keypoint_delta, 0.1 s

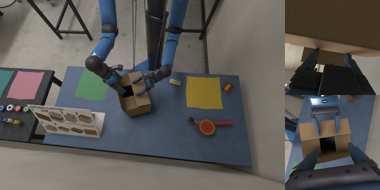R -172 748 342, 40 91 -8, 28 -20 -94, 94. L -95 844 359, -83 50 -24, 28 0 -96, 81. Base. Camera 1067, -6 94 34, 100 6 0

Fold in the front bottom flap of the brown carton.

R474500488518491509518494509 L498502500502505501502505501 B500500500
